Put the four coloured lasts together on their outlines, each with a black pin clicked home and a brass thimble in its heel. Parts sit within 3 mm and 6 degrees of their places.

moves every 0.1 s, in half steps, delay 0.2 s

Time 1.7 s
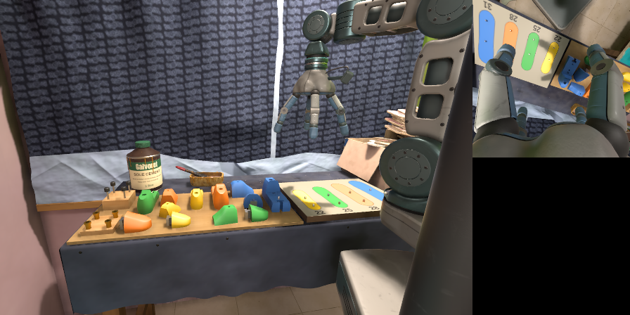C515 R554521408500600500403500523161t500407658i593500658m500593658r407500658e592465349

hold
B500500502
B500500508
B500500517
B500500526
B500500534
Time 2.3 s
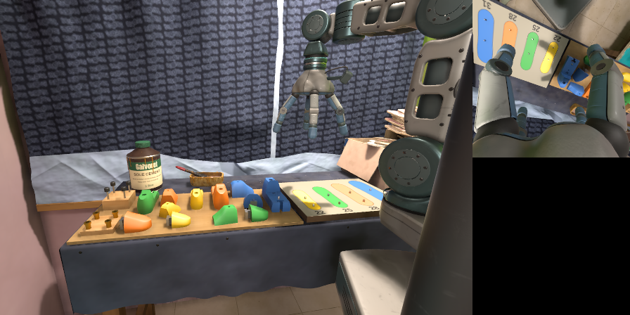C515 R551522407500600500402500521161t500407658i593500658m500593658r407500658e590465349

B500500541
R498500498 B500500548
B500500554
B500500560
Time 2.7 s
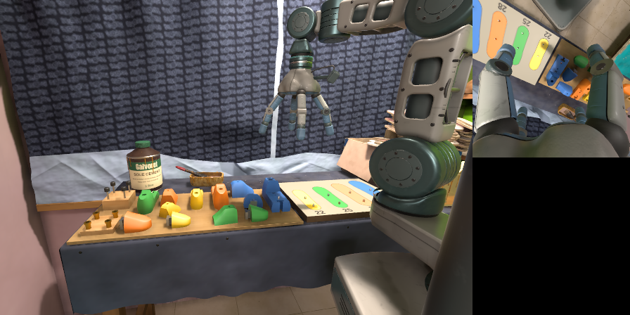C515 R538522402500600500400500509161t500407658i593500658m500593658r407500658e584465349

B500500566
R500498500 B500500571
B500500575
B500500578
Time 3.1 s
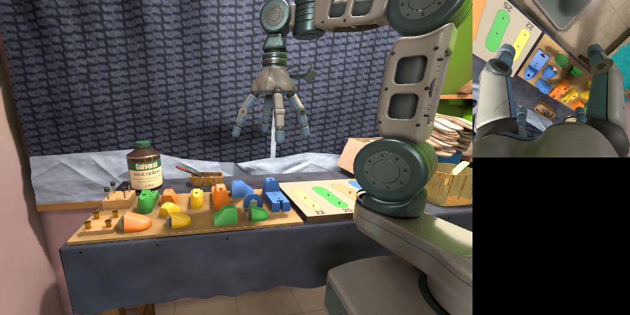C515 R515521387500600500401500486161t500407658i593500658m500593658r407500658e573465347

B500500580
B500500582
B500500583
R500500498 B500500584
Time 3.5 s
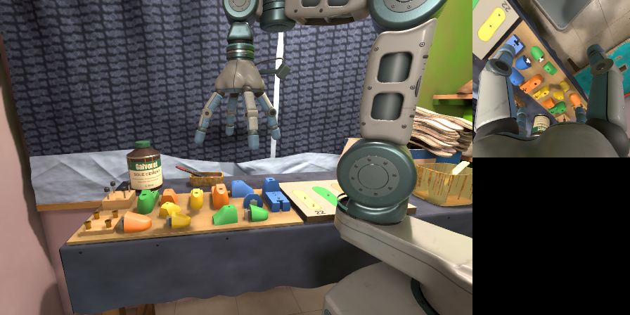C515 R495521366500600500407500463161t500407658i593500658m500593658r407500658e561465341

B500500583
R500500500 B500500581
B500500578
B500500574
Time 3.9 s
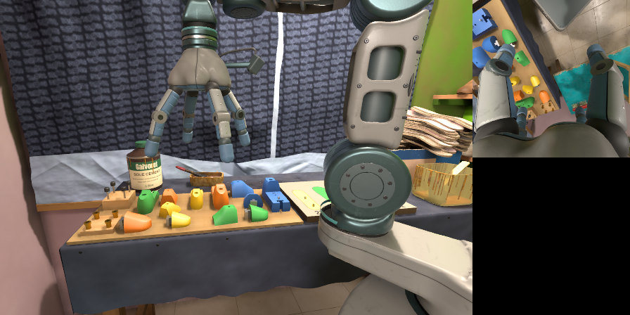C515 R480521341500600500419500441161t500407658i593500658m500593658r407500658e550465333

B500500570
B500500566
B500500560
B500500554
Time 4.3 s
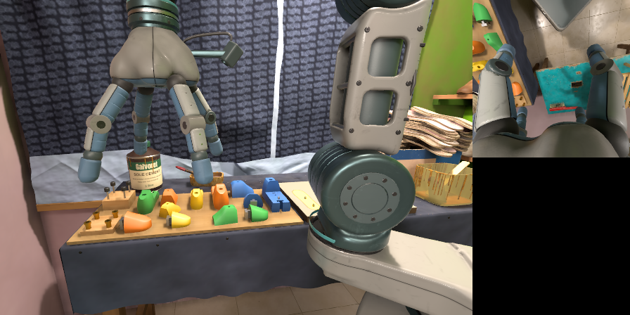C515 R473521317500600500433500426161t500407658i593500658m500593658r407500658e543465323

B500500547
R500500502 B500500540
B500500532
B500500524
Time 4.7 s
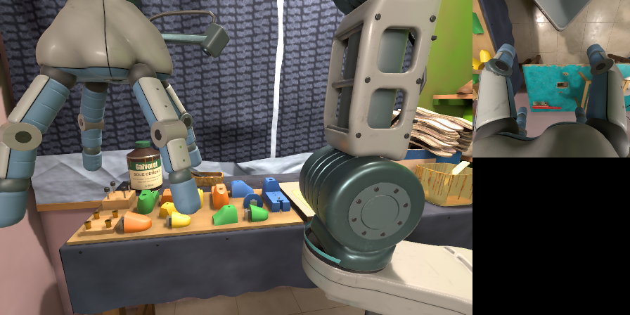C515 R471521301500600500444500417161t500407658i593500658m500593658r407500658e539465316

B500500517
R500500502 B500500509
B505500502
B516500499
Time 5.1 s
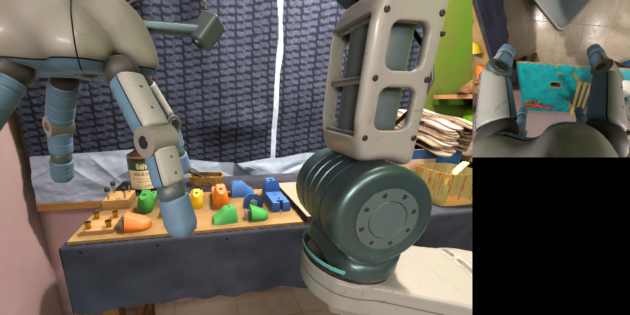C515 R470521295500600500448500415161t500407658i593500658m500593658r407500658e538465313

B531500498
B544500499
B553500499
B556500499
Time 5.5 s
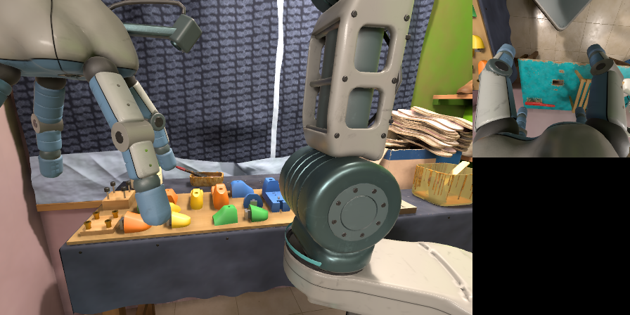C515 R458521304500600500448500415161t500407658i593500658m500593658r407500658e528465320

B553500499
B545500500
B534500500
B519500500
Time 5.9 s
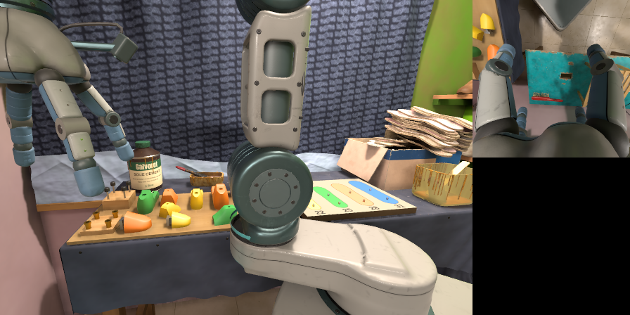C515 R439522315500600500447500415161t500407658i593500658m500593658r407500658e508465332

hold
hold
R502498500
hold
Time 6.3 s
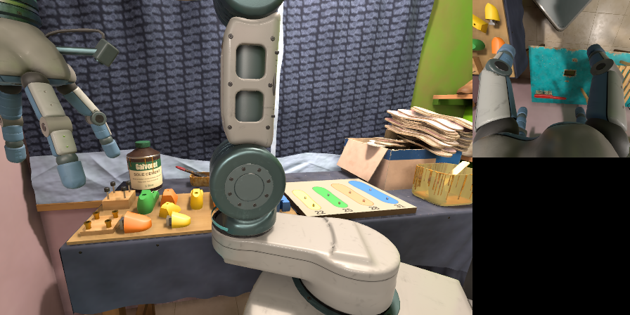C515 R437521317500600500447500415161t500407658i593500658m500593658r407500658e504465334

hold
hold
R503500510t500512500i488500500m500488500r512500500
R508500523
R517500546t500511500i489500500m500489500r511500500
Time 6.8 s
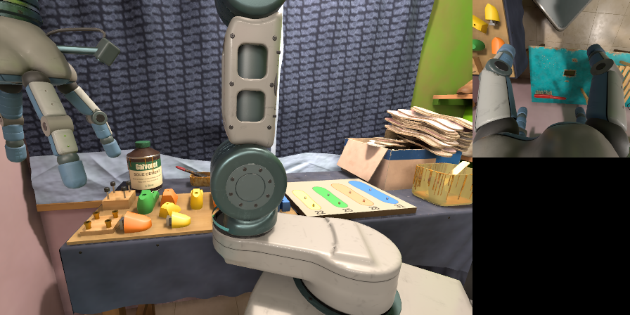C515 R437522317500600500447500415161t500409658i591500658m500591658r409500658e505465334

R525500566500502500500t500510499i490500499m500490499r510500499
R531500585t500511500i490500500m500490500r510500500e536502534
R537502599500502500500t500511500i489500500m500489500r511500500
R534506595500502500500t500512500i489500500m500489500r511500500e542504496
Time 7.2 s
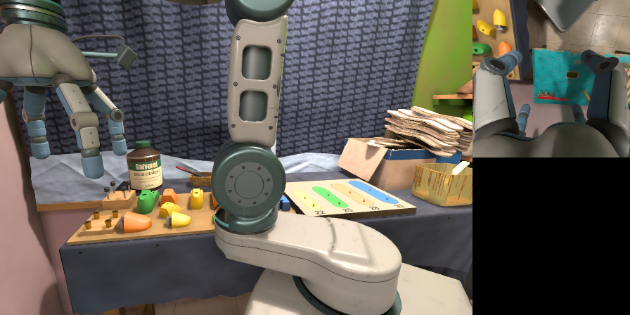C515 R442522330500600500447500415132t500425658i576500658m500576658r424500658e511465339

R529512583t500511500i489500500m500489500r511500500e539508452
R528520573502502498500t500511500i489500500m500489500r511500500e529508455
R535528585t500512500i489500500m500489500r511500500e525506485
R540536594502504500500t500512500i489500500m500489500r511500500
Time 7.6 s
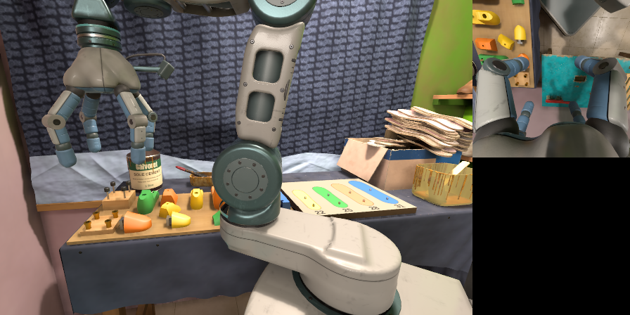C515 R448526349500600499446500416106t500439658i564500658m500564658r436500658e518467335

R536554597t500512500i489500500m500489500r511500500
R532564591502502500500t500506500i488500500m500488500r512500500
R532566591502502500500t500506500i489500500m500489500r511500500
R534566591t500507498i491500498m500491498r509500498
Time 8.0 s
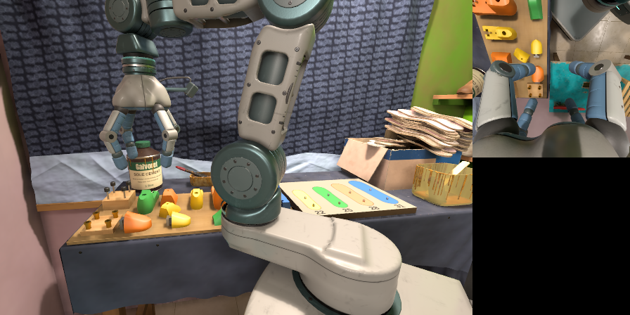C515 R456536368500600499444499417080t500453658i551500658m500551658r449500658e521467339

R532566591502502500500t500502500i498500500m500498500r502500500
R532566591502504500500t500501500i498500500m500498500r502500500
R532564591
R531560587i499500500m500499500r501500500
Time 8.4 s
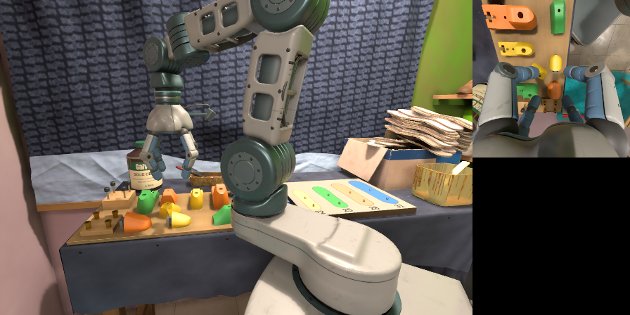C515 R463549388500600499443500418069t500456657i544500657m500544657r456500657e519466346

R528554575
R522542560502502500500
R514528541
R506516523
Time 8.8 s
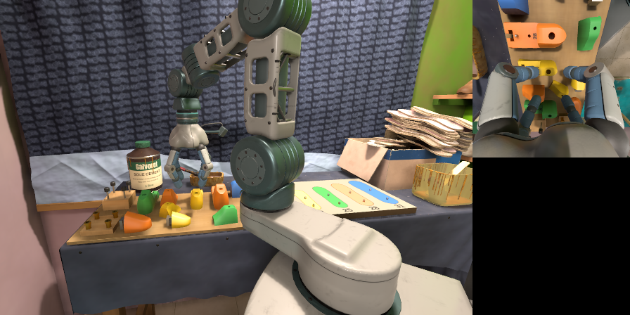C515 R468559402500600499442500418068t500457657i543500658m500543658r456500658e515465357

R503508510
hold
hold
hold
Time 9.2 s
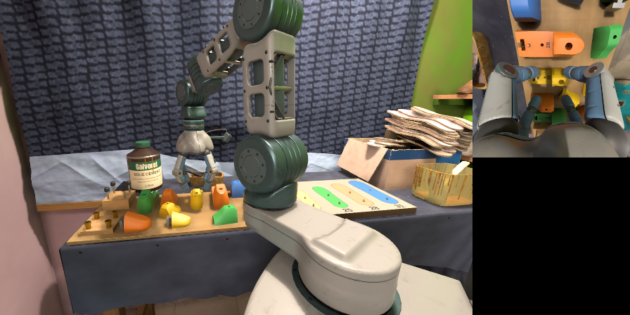C515 R470563407500600500442500419068t500457657i543500658m500543658r457500658e514466359

R498504498500500502500
R496508498
R498510500
R498514500
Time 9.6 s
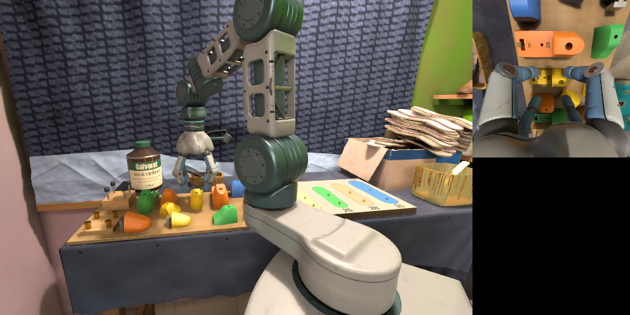C515 R469564406500600500442500419068t500457657i543500658m500543658r457500658e514466359

R500524500
R500532500
R500534500
R500530500
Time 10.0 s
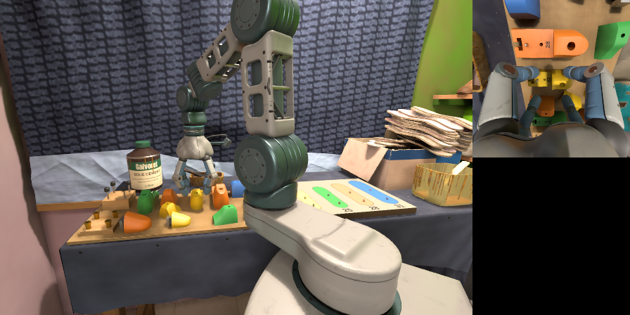C515 R469569406500600500442500419068t500457657i543500658m500543658r457500658e512466361

R500524500
R500520500i499500500m500499500r501500500
R500514500t500505499i493500498m500493498r507500498
R500508500t500501500i499500500m500499500r501500500
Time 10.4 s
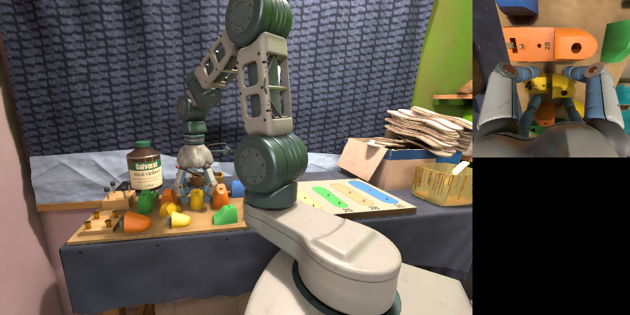C515 R469574406500600500442500419068t500457657i543500658m500543658r457500658e510466364

Rt500506499i491500498m500491498r509500498
Rt500500501i501500501m500501501r499500501
R500500500t500504501i497500501m500497501r503500501
Rt500501500i499500500m500499500r502500500
Rt500507498i489500497m500489497r511500497
